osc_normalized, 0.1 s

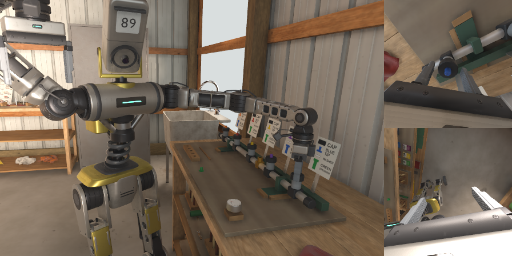R 255 -311 467, 0 0 -100, 0 -100 0, 110. L 557 400 135, 0 0 -100, -32 95 0, 62. Base. Camera 909 -460 499, -71 67 -23, 68 73 2

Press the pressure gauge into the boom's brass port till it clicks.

[0.000, 0.000, 0.000, 0.000, 0.000, 0.000, -1.00, 0.000, -0.001, 0.008, 0.000, 0.000, 0.000, -0.13, 0.000, 0.000, 0.000]
